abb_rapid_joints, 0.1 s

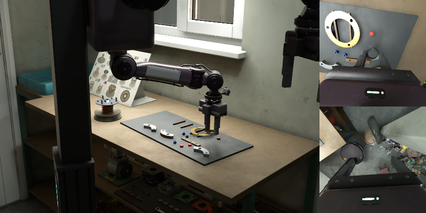R joints 147 4 125 116 31 36 148, 344 -496 1226, 0 0 -100, 0 -100 0, 110. L joints 5 2 -7 78 -16 -82 44, 464 168 865, 0 0 -100, 36 -93 0, 38. Torso joints 940. Base. Camera -236 -1201 1466, 31 90 -31, 94 -33 0
T_ROB_R: MoveAbsJ [146.8,4.1,124.8,116.2,31.0,36.1,148.2], vmax, fine, tool0;
T_ROB_R: g_MoveTo 110.0;
T_ROB_L: MoveAbsJ [4.5,1.5,-7.2,78.1,-15.9,-82.0,43.8], vmax, fine, tool0;
T_ROB_L: g_MoveTo 37.7;
Set_torso [939.5];
Set_base [0.0,0.0,0.0];

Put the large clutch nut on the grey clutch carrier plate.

T_ROB_R: MoveAbsJ [146.9,4.1,124.8,116.3,31.0,36.0,148.2], vmax, fine, tool0;
T_ROB_L: MoveAbsJ [2.2,1.5,-3.2,83.5,-14.9,-85.3,44.9], vmax, fine, tool0;
T_ROB_L: g_MoveTo 27.8;
Set_base [0.0,-0.1,0.0];
